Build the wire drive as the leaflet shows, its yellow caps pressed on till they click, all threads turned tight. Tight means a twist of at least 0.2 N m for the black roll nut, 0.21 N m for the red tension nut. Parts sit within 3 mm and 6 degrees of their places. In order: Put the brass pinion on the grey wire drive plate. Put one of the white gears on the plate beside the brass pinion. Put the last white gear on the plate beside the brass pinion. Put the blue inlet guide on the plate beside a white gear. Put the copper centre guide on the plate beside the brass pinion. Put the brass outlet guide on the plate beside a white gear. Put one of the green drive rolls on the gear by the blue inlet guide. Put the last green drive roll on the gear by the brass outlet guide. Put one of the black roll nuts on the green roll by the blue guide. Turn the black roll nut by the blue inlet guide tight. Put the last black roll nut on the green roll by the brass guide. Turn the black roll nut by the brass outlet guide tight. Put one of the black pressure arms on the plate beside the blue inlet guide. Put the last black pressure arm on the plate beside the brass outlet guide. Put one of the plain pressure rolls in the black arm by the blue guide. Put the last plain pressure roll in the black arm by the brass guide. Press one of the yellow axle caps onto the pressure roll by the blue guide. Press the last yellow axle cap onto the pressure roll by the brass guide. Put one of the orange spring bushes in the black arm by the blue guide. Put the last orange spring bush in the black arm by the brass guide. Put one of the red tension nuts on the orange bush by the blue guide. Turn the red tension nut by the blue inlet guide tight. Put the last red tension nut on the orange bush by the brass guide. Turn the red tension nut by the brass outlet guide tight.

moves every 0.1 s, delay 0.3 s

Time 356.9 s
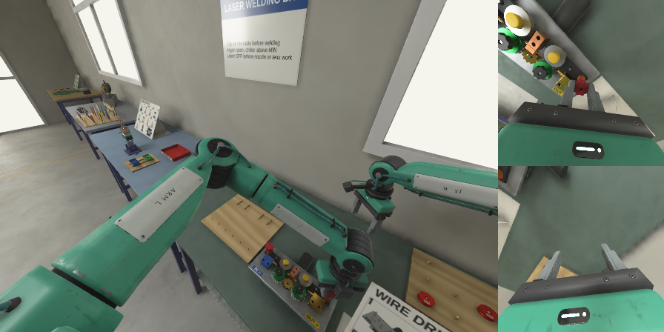C533 R598627353501600500490500599078e638546273 L557649308499600500598501480025e478556340

hold
hold
L499499498500496500500
L499499498500478500500
L499499499500458500500e500500500
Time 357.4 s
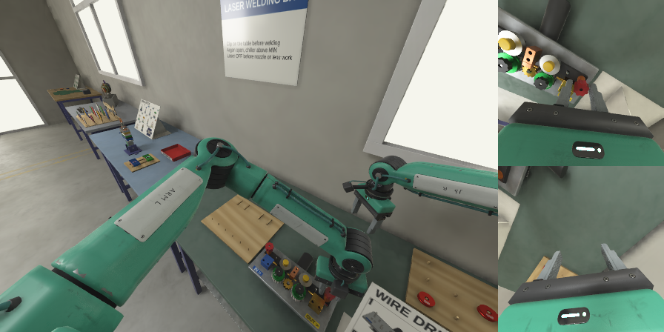C534 R598627353501600500490500599078e638546273 L557649308500600500593500463034e478556340

L499499499500450500500
L499499499500449500500e500500500
L498499499500449500500e500499500
L498499499500449501500
L499499499500449501500e502498499
